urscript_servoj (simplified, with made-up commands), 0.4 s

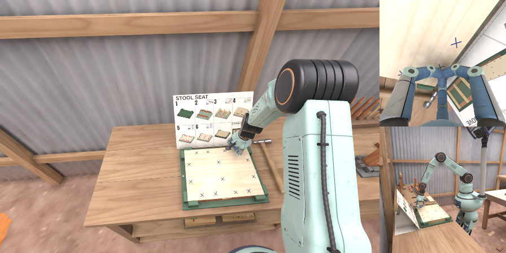R joints 10 44 105 12 14 -21, 525 -83 838, 21 0 -98, 98 0 21, 0, tips 0 -5 132, 7 3 132, -6 3 132. Torso joints 313. Base. Head -5 48. Camera 48 203 1564, 67 -6 -74, -9 -100 0
servoj([0.1694, 0.7704, 1.8412, 0.2116, 0.2457, -0.3643])
rq_move(255)
set_thumb([0.000, -0.005, 0.132])
set_index([0.007, 0.003, 0.132])
set_middle([-0.006, 0.003, 0.132])
set_torso([0.313])
set_base([0.000, 0.000, 0.0000])
set_head([-0.0859, 0.8386])

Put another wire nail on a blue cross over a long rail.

servoj([0.1754, 0.7767, 1.8830, 0.4166, 0.1501, -0.5741])
rq_move(221)
set_thumb([0.000, 0.012, 0.116])
set_index([-0.017, -0.010, 0.106])
set_middle([0.018, -0.010, 0.106])
